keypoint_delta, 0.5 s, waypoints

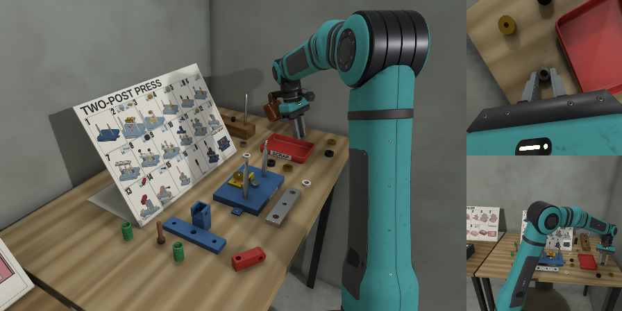R 237 514 1019, 25 94 -24, -69 0 -72, 24. Camera 530, 1 51 86, 100 -1 0

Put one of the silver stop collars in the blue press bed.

R500467500483501483515501517
